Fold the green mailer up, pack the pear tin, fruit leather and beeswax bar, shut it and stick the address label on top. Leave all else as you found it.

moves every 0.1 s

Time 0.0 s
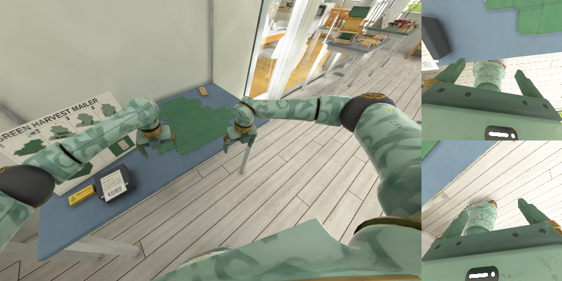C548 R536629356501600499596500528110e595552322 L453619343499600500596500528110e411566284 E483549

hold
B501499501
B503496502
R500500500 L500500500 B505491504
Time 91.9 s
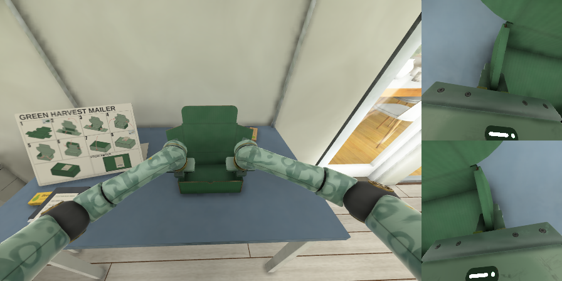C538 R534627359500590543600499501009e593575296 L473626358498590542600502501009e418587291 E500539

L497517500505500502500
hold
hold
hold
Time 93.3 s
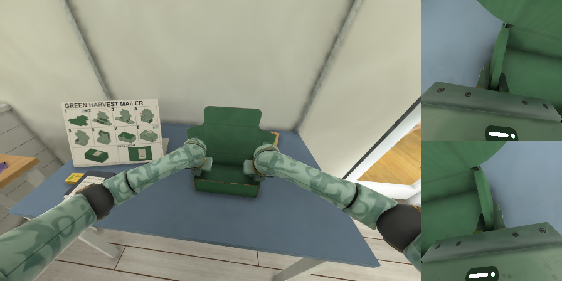C538 R558627350509590542598499481009e604575276 L499626362506590542598503480012e432587307 E512539

E637500
E635500
L499516501 E619500
E588500
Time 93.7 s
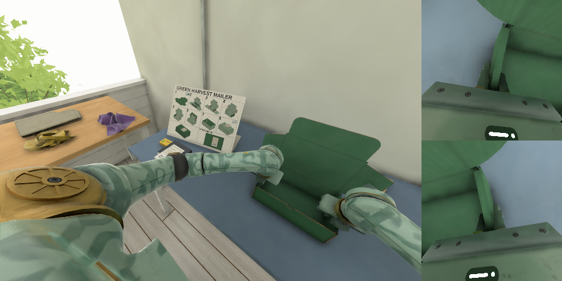C538 R612627302530590531573499432009e610575216 L568626344527590533572503431012e481587334 E544539

E552500
R501514501
hold
hold
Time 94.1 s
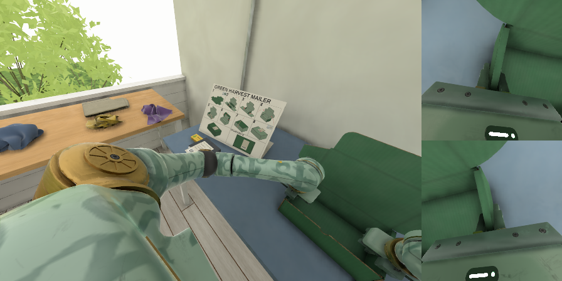C538 R622627282535590525560499420009e605575197 L586626331533590528559503419012e500587336 E554539

hold
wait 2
R500509503501501500500 L502511500502500496500
R498504504501501500510 L504506499501500496509
R495495504501501501508 L504497498501500496500
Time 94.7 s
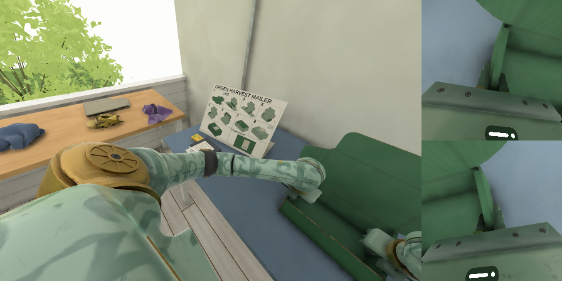C539 R622627281535590525559499419017e605575196 L586626330533590527558502419012e499587336 E554539

R492483502500501503511 L502487496500500497516
R491467495498501504500 L495469493498499500500
R486456487497500505510 L484454491497499503517
R484461474497500506500 L469456496496496505500
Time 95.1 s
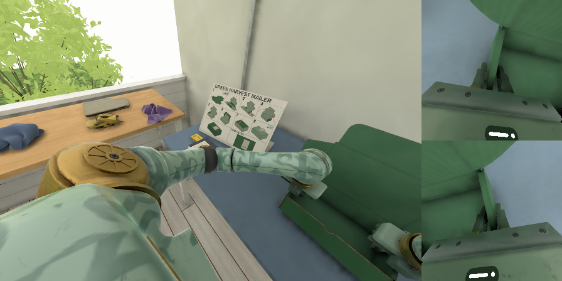C539 R617615279531593522559500419019e607569196 L583614327533592524559500419030e499584338 E554539

R484473461496500506515 L457467503494492506505
R483483453496501506500 L449476508493490507500
R483489448496501506504 L445480511493489507505
R483491447496500506500 L443482511493488507500
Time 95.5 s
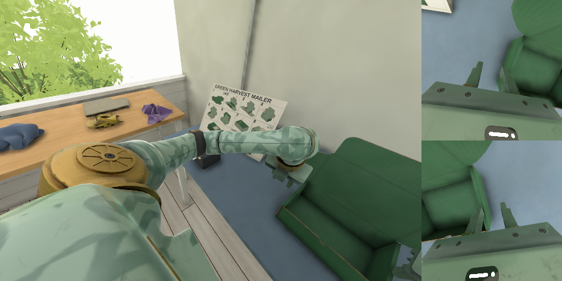C539 R610606261524596518558501418038e611563181 L563603330522596519569498428040e489574349 E554539

R483491447495500505504 L443482511493488507505
R483491447495501506500 L443482511493488507500
R483492448496501506508 L447483510493488507505
R483491448496500506500 L466490505495492505500
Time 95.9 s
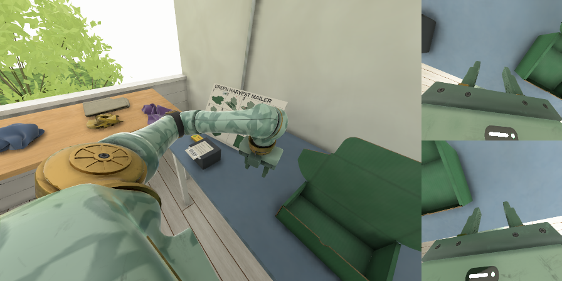C539 R604603242518598513557501418050e610556163 L543596335513598514579498439050e471561357 E554539

R484492450496500505500 L486496501
R490495468497500504500
R495498488
R498500498 L500501501
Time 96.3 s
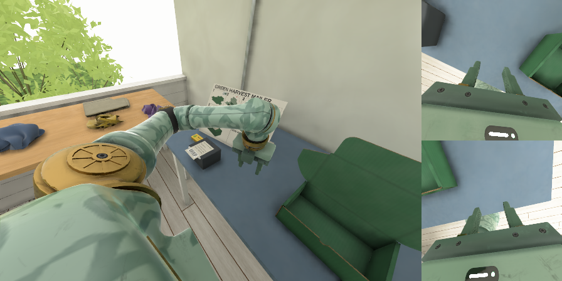C539 R599599226512599510557501418050e606552151 L537594336509599511582499443050e469559358 E554539

hold
hold
hold
R499500500 L499500499
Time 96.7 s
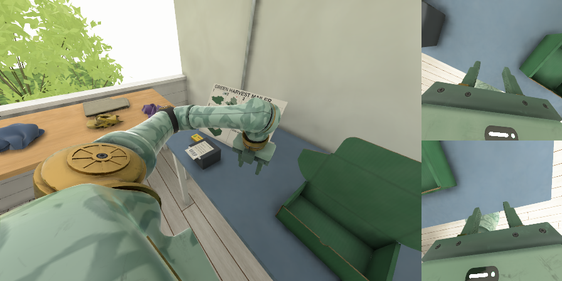C539 R599600226512599509557501418050e606552151 L537594336509599511582499443050e469559358 E554539

R499499499 L498499499
R499499499
L499499499
hold
hold
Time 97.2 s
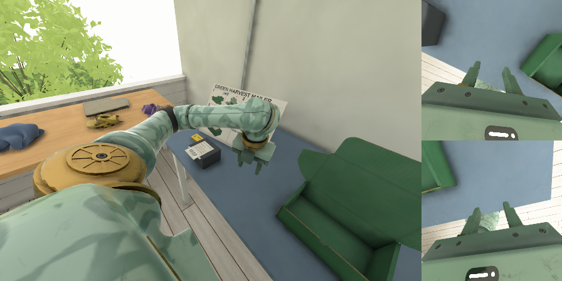C539 R599599226512599509557501418050e606552151 L537594335509599511582499443050e468559358 E554539

hold
B499503495
B497509488
B496515479
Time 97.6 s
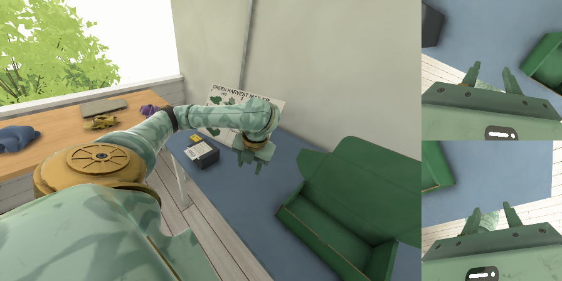C539 R599600226512599509557501418050e607552151 L537594335509599511582499443050e468559358 E554539

B494520470
R499500500 B493525462
B492531455
B490536448
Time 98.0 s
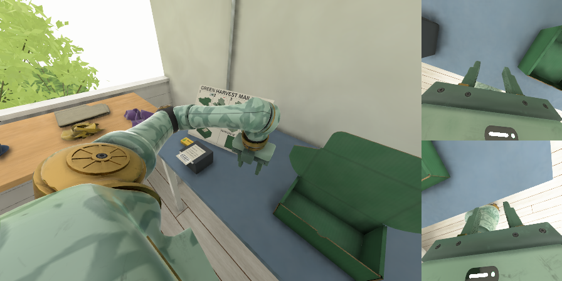C539 R599600226512599509557501418050e609552152 L537594335509599511582499443050e467559357 E554539

B489540441
B489545435
B488549430
B488551426
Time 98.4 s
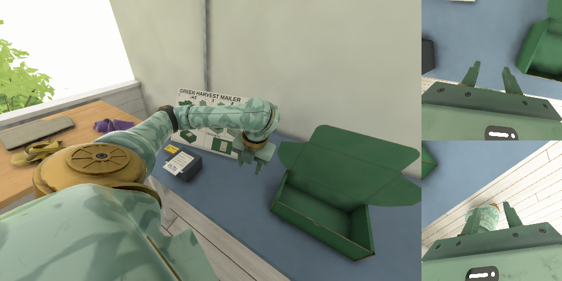C539 R599600226512599509557501418050e610552152 L537594335509599511582499443050e467559356 E554539

B487553423
B487555420
B487556418
B487557418
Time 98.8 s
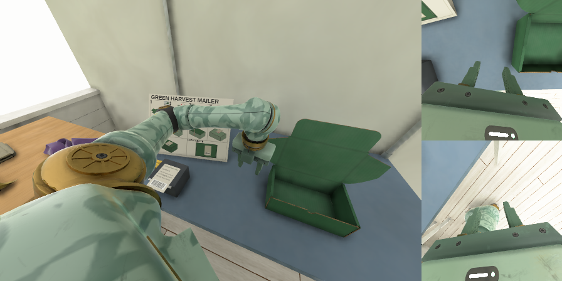C539 R599599226512599509557501418050e610552153 L537594335509599511582499443050e467559356 E554539

B486557418
B487556419
B487554422
B487552425
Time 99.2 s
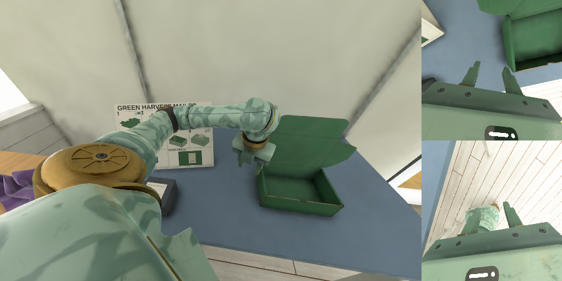C539 R599599226512599509557501418050e610552152 L537594335509599511582499443050e467559356 E554539

B488549429
B489546433
B489542439
B490538445
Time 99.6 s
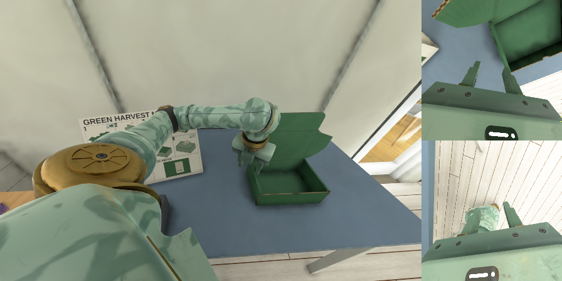C539 R599600226512599509557501418050e609552152 L537594335509599511582499443050e467559356 E554539

B491533452
B493527460
B494522468
B495516476
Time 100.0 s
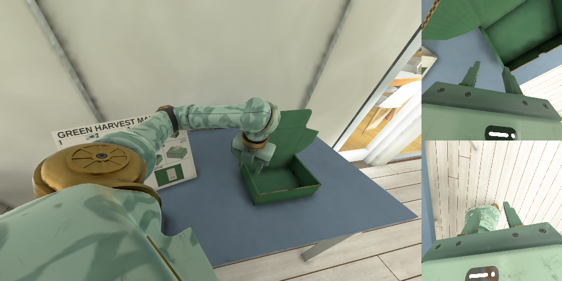C539 R599600226512599509557501418050e607552151 L537594335509599511582499443050e468559357 E554539

B497511484
hold
hold
hold
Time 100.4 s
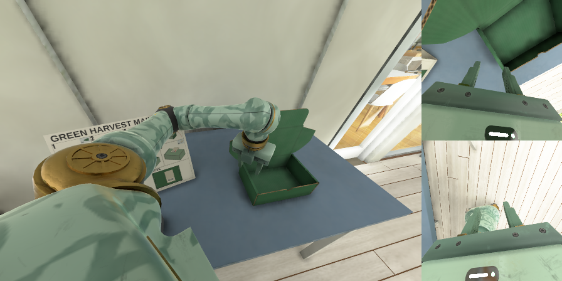C539 R599600226512599509557501418050e606552150 L537594335509599511582499443050e468559358 E554539

hold
hold
hold
hold
hold
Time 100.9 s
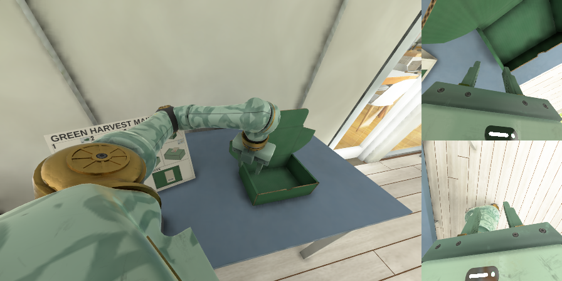C539 R599600226512599509557501418050e606552151 L537594335509599511582499443050e468559358 E554539

L479486502499495499500
L458472505498491497504
L448464506498488496500
L448465507497488497505
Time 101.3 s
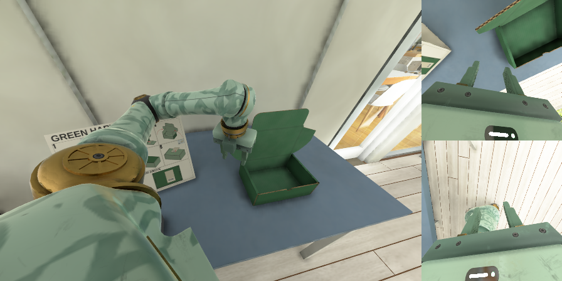C539 R599599226512599509557501418050e606552151 L521583337512599510589494454057e453550359 E554539

L449466510497486497500
L449467513497485497503
L450468517498483497500
L451468521498481496503
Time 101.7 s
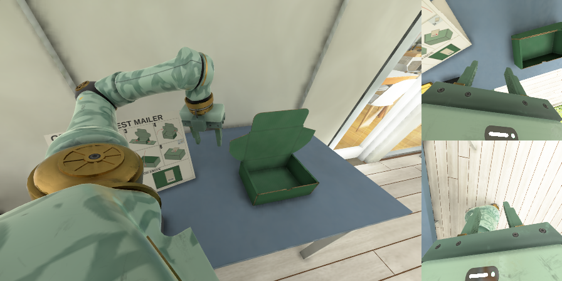C539 R599600226512599509557501418050e606552151 L500569344516598510596487476063e426537349 E554539

L452469525498479496500
L453470528498479496503
L454471530498478496500
L454473532498477496500e474490466
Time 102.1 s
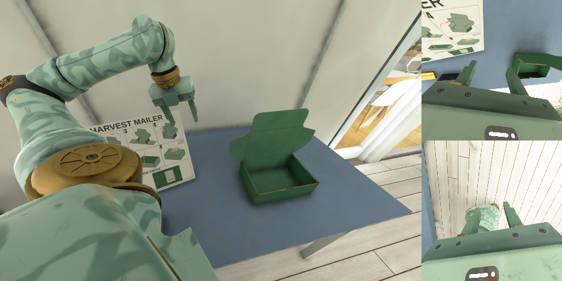C539 R599600226512599509557501418050e606552151 L481557356519597512598480507066e406529332 E554539

L453477534499474497500e480493471
L451483536499472498505e485492475
L450489537500469500500e489491479
L450495538501467502500e494490485
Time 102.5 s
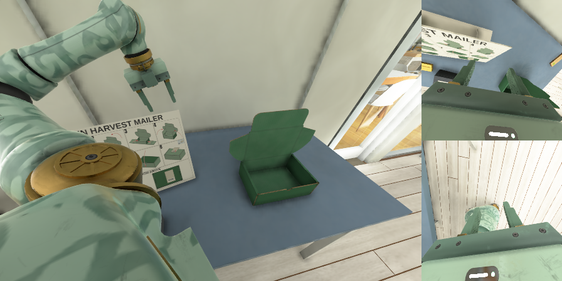C539 R599600226512599509557501418050e606552151 L460550371516597518586477546071e400526321 E554539

L452500538501467503500e497490490
L452502538501467504504e500491496
L452505537501467504500e502492501
L452509536500467504500e504494505
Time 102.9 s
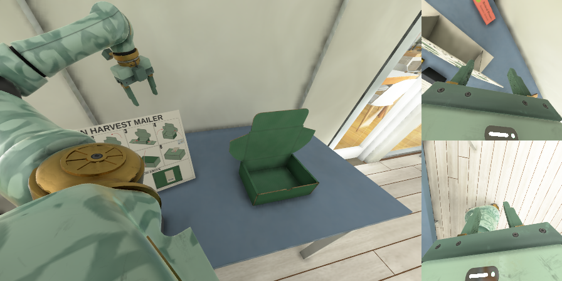C539 R599600226512599509557501418050e606552151 L440552386502598522556481581075e399522319 E554539

L454519533500469505500e505498507
L457529528500472506503e504504508
L463538522500476506500e503508509
L468544517499480506500e502511508
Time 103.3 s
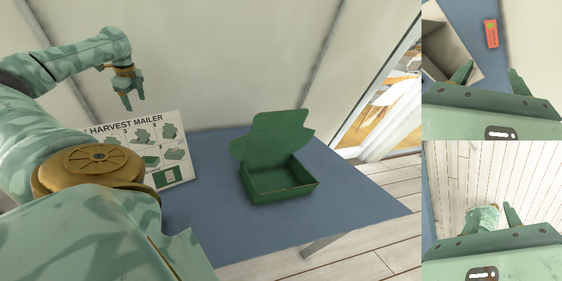C539 R599599226512599509557501418050e606552151 L423565397487598518523485596078e401523322 E554539

L471549514499483506500
L473550513499485506500
L473550512498485506500
L475546511498486505500e509512516
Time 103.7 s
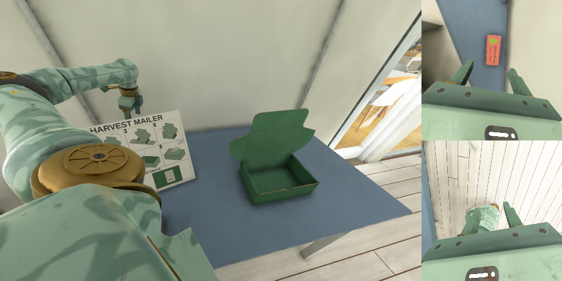C539 R599599226512599509557501418050e606552151 L412586402476597510501490599078e403527327 E554539

L484530507499491503500e506510511
hold
hold
hold
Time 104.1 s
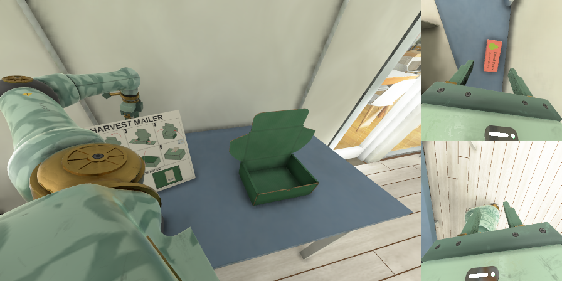C539 R599600226512599509557501418050e606552151 L409591404474596509496490599078e405529330 E554539

hold
hold
L500500500
L500500501
hold
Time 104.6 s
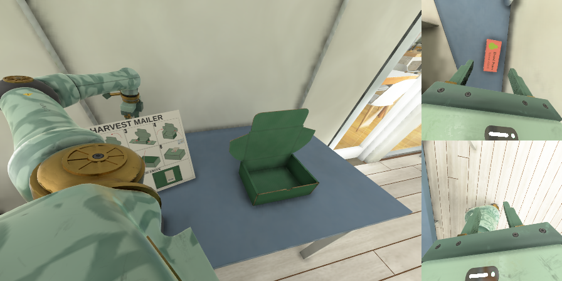C539 R599600226512599509557501418050e606552151 L409591404474596509496490599078e405529330 E554539

hold
hold
L498518502500498500500
L495537505500496500500
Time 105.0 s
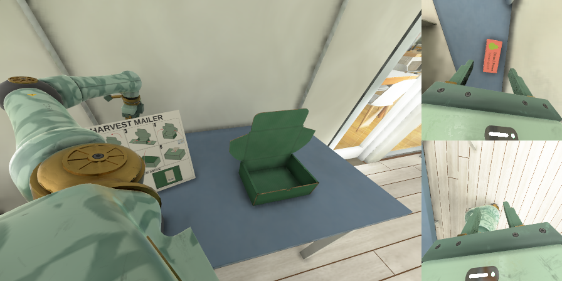C539 R599600226512599509557501418050e606552151 L409596405474596508494490599078e405530331 E554539

L494545507499495500500
L494543507499495500497
L494541505500496500500
L495538505500497500500
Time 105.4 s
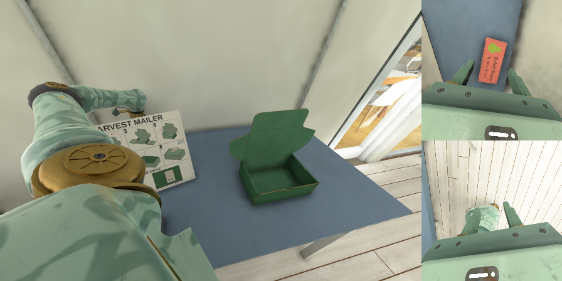C539 R599600226512599509557501418050e606552151 L406614407473596505488491599075e411535337 E554539

L496534504
L498530503
L498524501
L499518500
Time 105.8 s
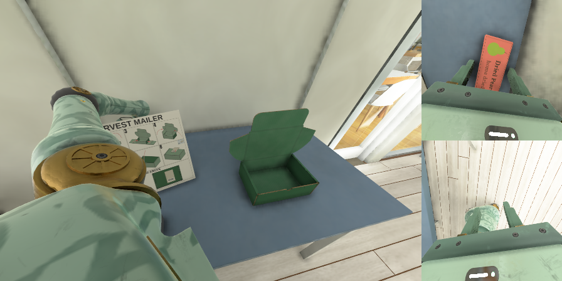C539 R599600226512599509557501418050e606552151 L405626409473596505487492599075e416539342 E554539

L499510500
hold
L500501500500500500463
hold
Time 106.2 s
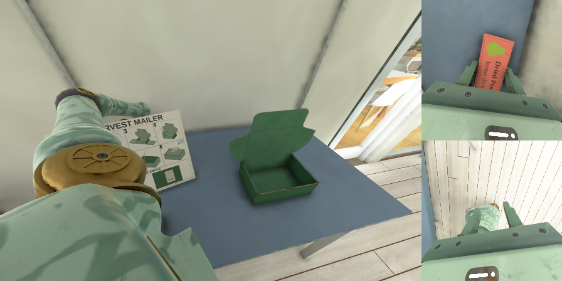C539 R599600226512599509557501418050e606552151 L405628409473596505487492599058e417540343 E554539

hold
hold
L499500500501500500490
L499500500501500500490
L500501500500500500490
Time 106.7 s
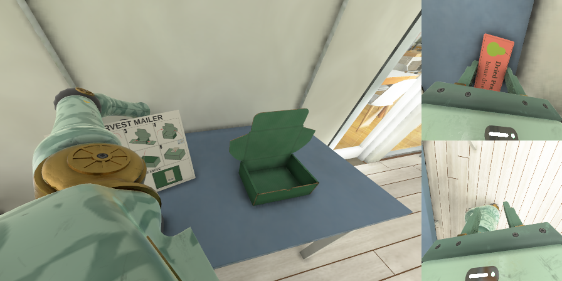C539 R599600226512599509557501418050e606552151 L405627409473596505487491599058e417540343 E554539

L500501500
hold
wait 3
L502484498e490496491
L503467496
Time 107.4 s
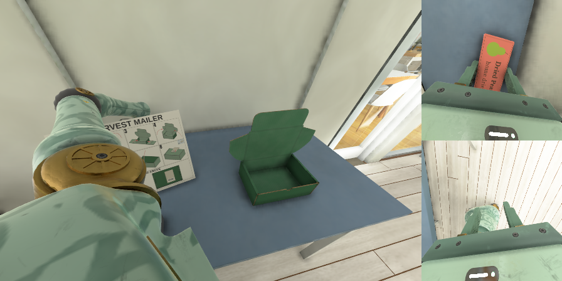C539 R599600226512599509557501418050e606552151 L405627409473596504487492599058e415539342 E554539

L505453494501501500500
L506447493501502500500
L508443492500502500500
L510441492500503500500e487487483
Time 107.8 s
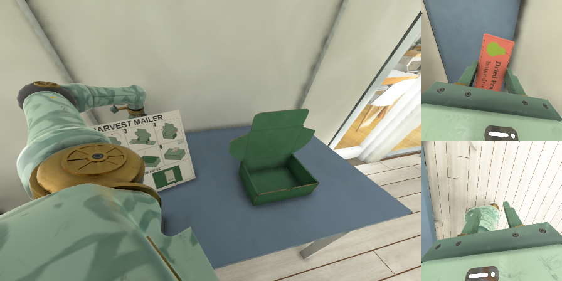C539 R599600226512599509557501418050e606552151 L408605406473596507489490599058e408533334 E554539

L512440492501506499500e489488485
L514440491501508498500e491488486
L517441490501511498500e493487487
L521442490501514497500e495488489
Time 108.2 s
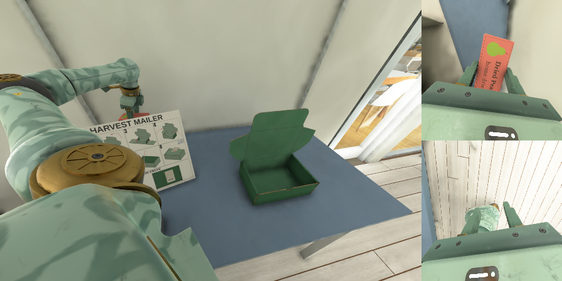C539 R599599226512599509557501418050e606552151 L414580402477597512501488599058e403527327 E554539

L524444489501516496500e497488492
L526445488500518495500e498488493
L530449484500521495500e499487493
L535456478500524496500e499489493
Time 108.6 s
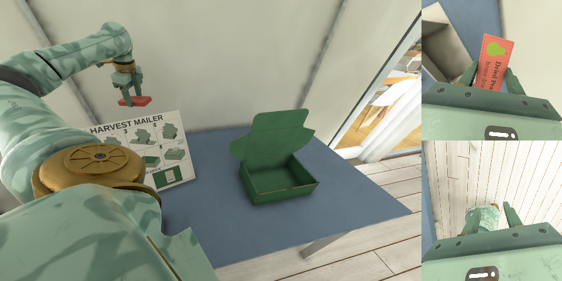C539 R599600226512599509557501418050e606552151 L425558397487597518525486596058e402522324 E554539

L542468472500528497500e497493492
L546479466499531497500e496497492
L548489462498532497500e496501494
L549496461498533498500e498505499
